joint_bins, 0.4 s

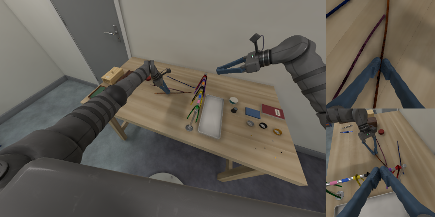R joints 64 49 -46 88 -101 81 -67, 650 -197 288, 33 72 -60, 93 -34 11, 0. L joints 66 8 -51 30 -129 86 -94, 728 81 16, 9 -49 -87, -98 -19 0, 2. Camera 94 13 619, 61 10 -79, 17 -99 0

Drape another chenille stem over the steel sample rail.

128 128 128 128 128 128 128 0 129 146 124 163 129 144 135 0
